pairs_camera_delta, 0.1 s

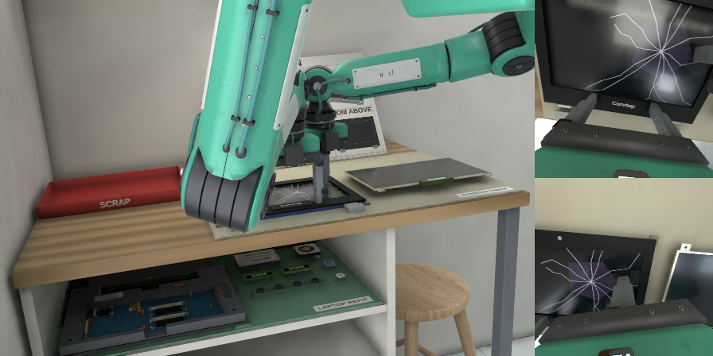R 117 9 1150, 7 96 27, 87 -19 46, 0. L 45 42 1031, 6 96 26, 97 -12 22, 97. Base. Camera 342, -7 -96 -26

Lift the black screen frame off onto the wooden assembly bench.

R: position x=+2 y=+9 z=+2 rotation rx=-0.1 ry=+0.1 rz=-0.1 grip=+1 | L: position x=-1 y=+0 z=+2 rotation rx=+0.1 ry=+0.0 rz=-0.1 grip=-40 | base forward=+0 left=+0 turn_left=+0.0
